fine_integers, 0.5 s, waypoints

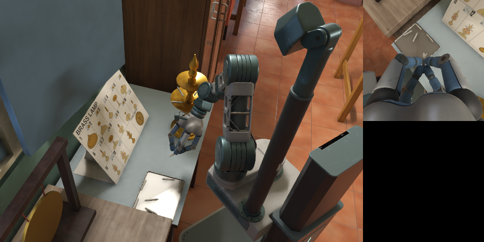R 316 209 152, -13 59 -80, 65 -56 -52, 9, tips 0 -17 157, 17 0 158, 0 11 155, -11 0 154. Base. Camera -376 748 1217, 55 -43 -72, -56 -83 7
31580,20912,15201,-23214,-9260,-1307,870,0,-1684,15738,1689,0,15753,0,1087,15477,-1075,0,15443,0,0,0

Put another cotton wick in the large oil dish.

35947,7837,19432,-25583,-5325,-1779,465,0,-1708,15768,1686,0,15759,-50,640,15255,-584,100,15190,2,-1,-1
